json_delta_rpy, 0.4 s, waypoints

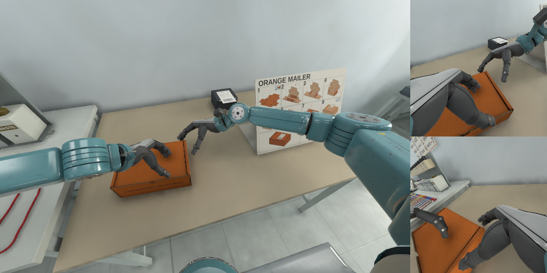R 529 -42 89, -40 73 -56, 92 33 -22, 95, tips 15 -7 124, 21 103 125, 4 103 125. L 447 35 112, -15 -52 -84, -99 6 14, 72, tips 15 -4 124, 21 -91 126, 4 -89 126. Base. Head -14 47. Camera 165 -20 513, 66 -17 -73, -25 -97 0

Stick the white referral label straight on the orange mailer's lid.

{"right": {"position": {"x": -0.1, "y": -34.8, "z": 59.1}, "rotation": {"roll": -0.3, "pitch": -0.2, "yaw": -0.1}, "grip": 0.60, "thumb": {"thumb_x": 0.1, "thumb_y": 20.8, "thumb_z": 0.7}, "index": {"index_x": -0.1, "index_y": -18.9, "index_z": 0.5}, "middle": {"middle_x": 0.0, "middle_y": -20.6, "middle_z": 0.0}}, "left": {"position": {"x": 20.4, "y": 39.6, "z": 17.7}, "rotation": {"roll": 1.2, "pitch": -7.7, "yaw": -10.9}, "grip": 0.62, "thumb": {"thumb_x": 0.1, "thumb_y": -6.6, "thumb_z": 0.0}, "index": {"index_x": 0.0, "index_y": 5.2, "index_z": 0.0}, "middle": {"middle_x": 0.0, "middle_y": 8.0, "middle_z": 0.1}}, "base": {"forward": 0.0, "left": 0.1, "turn_left": 0.0}, "head": {"pan": -0.2, "tilt": 0.0}}
